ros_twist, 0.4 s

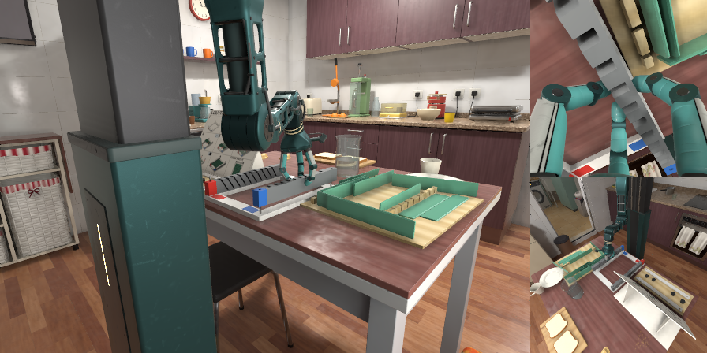R 405 141 68, 0 -15 -99, -83 -55 9, 25, tips 0 -17 150, 22 13 152, -17 10 151. Base. Camera -252 -448 322, 64 73 -26, 75 -66 -2

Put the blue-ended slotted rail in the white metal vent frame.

twist: {linear: {x: -0.001, y: 0.000, z: -0.047}, angular: {x: 0.00, y: 0.00, z: 0.00}}
gripper: {position: 0.010}
thumb: {thumb_x: 0.000, thumb_y: 0.000, thumb_z: 0.000}
index: {index_x: 0.000, index_y: 0.000, index_z: 0.000}
middle: {middle_x: 0.000, middle_y: 0.000, middle_z: 0.000}
cmd_vel: {linear: {x: 0.000, y: 0.000}, angular: {z: 0.000}}
